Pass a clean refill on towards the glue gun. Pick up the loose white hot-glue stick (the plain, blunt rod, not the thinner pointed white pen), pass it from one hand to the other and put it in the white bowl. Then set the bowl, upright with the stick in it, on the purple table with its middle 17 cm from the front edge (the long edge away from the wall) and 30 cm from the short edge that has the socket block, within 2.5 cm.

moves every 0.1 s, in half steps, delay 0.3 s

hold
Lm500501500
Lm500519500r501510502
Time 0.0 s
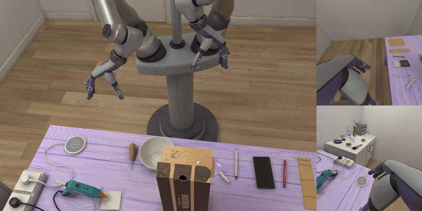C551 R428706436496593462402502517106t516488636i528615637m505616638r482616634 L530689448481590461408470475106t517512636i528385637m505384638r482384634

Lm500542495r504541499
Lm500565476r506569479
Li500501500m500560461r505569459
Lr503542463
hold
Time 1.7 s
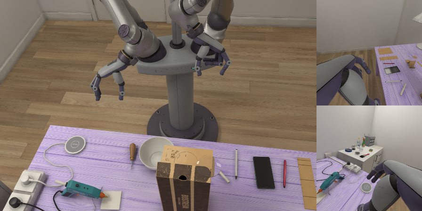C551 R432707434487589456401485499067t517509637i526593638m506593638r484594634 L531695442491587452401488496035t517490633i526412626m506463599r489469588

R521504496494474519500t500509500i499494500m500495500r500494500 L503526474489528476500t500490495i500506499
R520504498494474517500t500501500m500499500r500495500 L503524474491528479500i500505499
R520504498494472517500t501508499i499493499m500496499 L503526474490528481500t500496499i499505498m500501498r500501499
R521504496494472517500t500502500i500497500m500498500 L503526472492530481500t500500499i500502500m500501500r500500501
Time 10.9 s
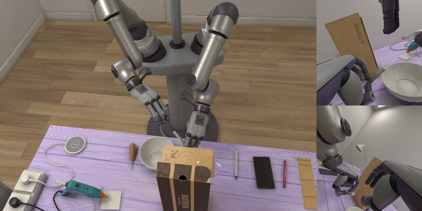C551 R481722417536581453545441433032t517527637i525575638m505576638r486576634 L502753402463589474505530595000t518461614i524440613m505468582r489472573

L484472512506484517500t499497497i500503499r500500499
L491478507503490510500
L496490503501496506500i500502500
Lt500498498m500500502r500500502
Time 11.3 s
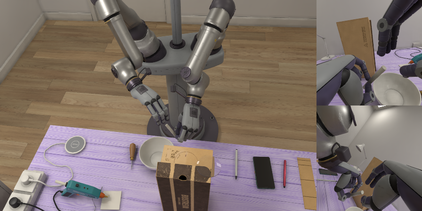C551 R481722417536581453545441433032t517527637i525575638m506576638r486576634 L495747406453584472485523596000t518461614i524440613m505468582r489472573

L500500500500500500500m500499504r500500504
Li500502499m500499504r500500504
Lm500499503r500500503
hold
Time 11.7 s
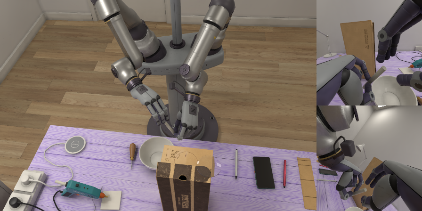C551 R481722417536581453545441433032t517527637i525575638m506576638r486576634 L494744407450581471479521595000t517461614i524439614m506468583r489472573

R507506495498500504500
R515514490497502510500
R524524483494506515500
R530528482492506517500
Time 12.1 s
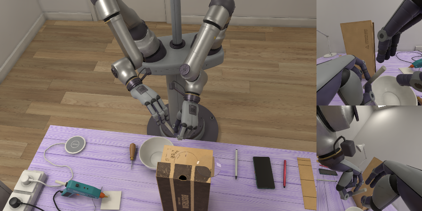C551 R481723417536581453545441433032t517527637i525575638m506576638r486576634 L494744407450581471479521595000t517461614i524439614m506467587r489472577

R526526483494506517500
R520518488496504514500 Lm500500501r500500501
R511510493497502508500
hold
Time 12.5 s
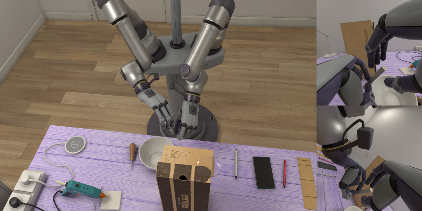C551 R486728413525582448549443434032t517527637i525575638m506576638r486576634 L494744407450582471479521595000t517461614i524439614m506467587r489472577

hold
hold
Rt500505500i500495500m500495500r501494500
hold
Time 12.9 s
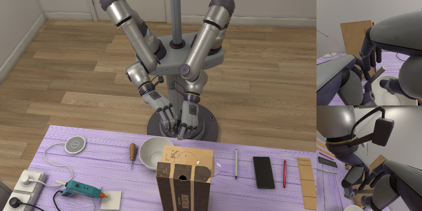C551 R488730411520582446551444434032t517527637i525575638m506576638r486576634 L494744407450581471479521595000t517461614i524439614m506467588r489472578

Ri500495500m500495500r501494500
Rt500504500i500495500m500495500r501494500
Rt500503500i500495500m500495500r501494500
Rt500504500i500495500m500495500r501494500
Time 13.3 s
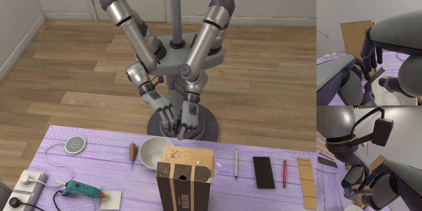C551 R488730411520582446551444434024t517531637i524571638m505571638r486571634 L494744407450581471479521595000t517461614i524439614m505467588r489472578

Rt500504500i500495500m500495500r501494500
Rt500504500i500495500m500495500r501494500
Rt500504500i500495500m500495500r501494500
Rt500504500i499495500m500495500
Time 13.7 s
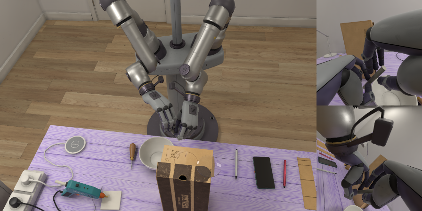C551 R488730411520582446551444434014t517535637i524565638m505566638r487564634 L494744407450581471479521595000t517461614i524439614m506467588r489472578

Rt499500500i499494500m500495500
Rt500503499i500498499m500499499r500498500
Rt501509497i500497498m500499499
Rt501515495i500495497m500499498
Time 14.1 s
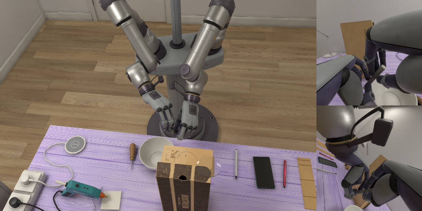C551 R488730411520582446551444434006t517538637i523561638m505560638r488557634 L494744407450581471479521595000t517461614i524439614m506467588r489472578

Rm500497498
Rt501513496i499492497m500496498r500499500
Rm500495498
hold
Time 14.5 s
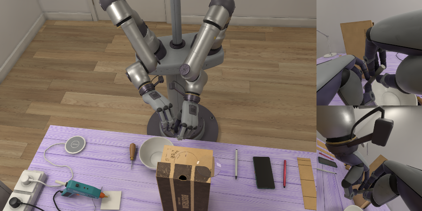C551 R488730411520582446551444434004t517540636i523560638m505560638r488556634 L494744407450581471479521595000t517461614i524439614m505467588r489472578

hold
Lt500499499i500501499
Lt500500501i500500501
Lt500501500i500499500
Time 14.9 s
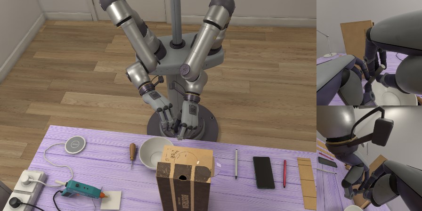C551 R488730411520582446551444434003t517540636i523560638m505560638r488555634 L494744407450581471479521595000t517461614i524439614m506467588r489472578

Lt500502500i500498500
Lt500503500i500497500
Lt500503500i500497500
Lt500508500i501492500m500499504r500499504
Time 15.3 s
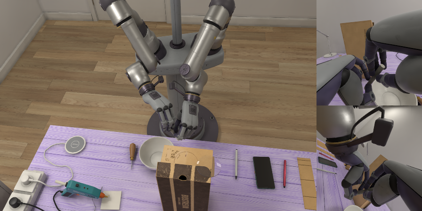C551 R488730411520582446551444434003t517540636i523560638m505560638r488555634 L494744407450581471479521595000t517461614i524438615m506467588r489472578

Li501491499m500498507r500499507
Lm500498508r500498508
Lt499502499m500498506r500499506
Lt500501499m500498504r500499504
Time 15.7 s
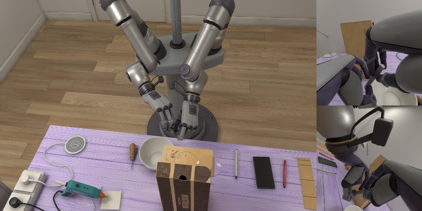C551 R488730411520582446551444434003t517541636i523560638m506560638r488555634 L494744407450581471479521595002t518468614i525432615m506467590r489471580

Lt500500499
hold
Lm500500501
hold
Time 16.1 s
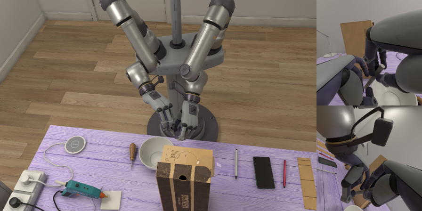C551 R488730411520582446551444434003t517541636i523560638m505560638r488555634 L494744407450581471479521595009t517471613i525427614m506464597r489470587

hold
L508502499
L525504497
R496502498500502498500 L546500502497502496500
